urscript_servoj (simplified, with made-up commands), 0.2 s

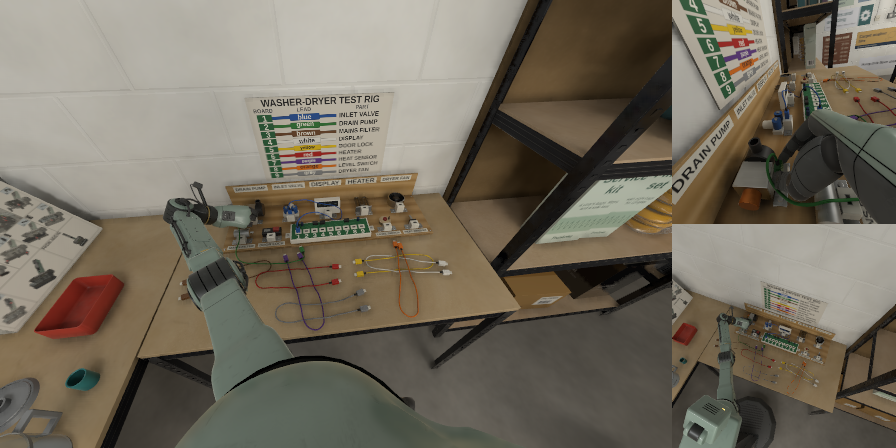R joints -24 59 34 -52 -93 147, 844 120 888, 63 -21 -74, -35 -94 -4, 5, tips 18 40 148, 21 74 150, 8 54 76, -14 51 68. Torso joints 535. Base. Head -17 46. Camera 107 -23 1516, 67 -20 -72, -29 -96 0
servoj([-0.4186, 1.0235, 0.5970, -0.9080, -1.6278, 2.5606])
rq_move(244)
set_thumb([0.018, 0.040, 0.148])
set_index([0.021, 0.074, 0.150])
set_middle([0.008, 0.054, 0.076])
set_ring([-0.014, 0.051, 0.068])
set_torso([0.535])
set_base([0.000, 0.000, 0.0000])
set_head([-0.2960, 0.8001])

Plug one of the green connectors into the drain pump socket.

servoj([-0.4193, 1.0204, 0.6094, -0.9084, -1.6344, 2.5539])
rq_move(243)
set_index([0.020, 0.074, 0.150])
set_ring([-0.013, 0.051, 0.067])
set_base([0.000, 0.000, -0.0002])
